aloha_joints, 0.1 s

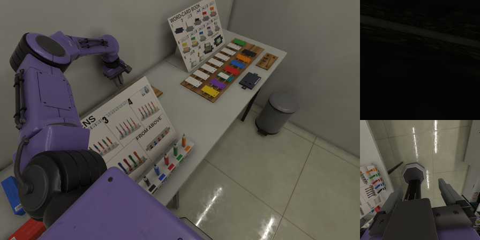R joints 170 40 42 112 -2 -107 80, 380 -187 416, 0 0 -100, 0 -100 0, 94. L joints 123 63 10 58 -30 -68 79, 460 672 77, 1 6 -100, 100 -6 1, 11. Torso joints 766. Base. Head 36 54. Camera 109 43 673, 47 35 -81, 59 -81 0
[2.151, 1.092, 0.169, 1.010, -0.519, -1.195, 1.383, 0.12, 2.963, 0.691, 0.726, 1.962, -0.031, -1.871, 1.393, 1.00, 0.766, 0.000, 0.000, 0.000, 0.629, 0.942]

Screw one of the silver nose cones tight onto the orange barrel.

[2.213, 1.094, 0.144, 1.035, -0.532, -1.226, 1.412, 0.00, 2.963, 0.689, 0.726, 1.959, -0.029, -1.873, 1.392, 1.00, 0.766, 0.000, 0.000, 0.000, 0.626, 0.941]
